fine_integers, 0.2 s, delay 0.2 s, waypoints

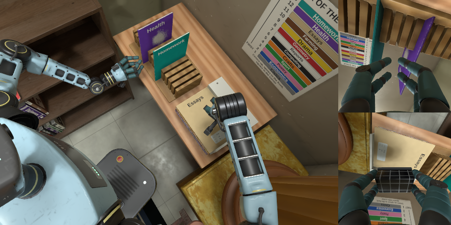R 547 -207 1034, 27 0 -96, 1 100 0, 67, tips 19 -41 132, 19 42 132, -19 42 132, -19 -41 132. L 557 235 895, 96 -27 0, 27 93 -24, 12, tips 19 14 131, 19 -14 131, -19 -15 131, -19 14 131. Base. Camera 246 -188 1724, 25 18 -95, 65 -76 3
54654,-20713,103386,144,28653,-23,6681,1886,-4101,13153,1857,4200,13157,-1857,4184,13166,-1857,-4118,13174,55713,23536,89488,251,15877,-4096,1222,1853,1414,13118,1857,-1427,13091,-1857,-1452,13068,-1857,1415,13082,0,0,0

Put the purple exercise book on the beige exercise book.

54635,-20719,103409,145,28652,-28,5216,1902,-2305,12953,1757,1027,12565,-1757,988,12569,-1757,-1026,12562,58136,28667,89733,1795,15617,-2460,1263,1853,1422,13123,1857,-1430,13094,-1857,-1485,13079,-1857,1470,13089,1,9,3
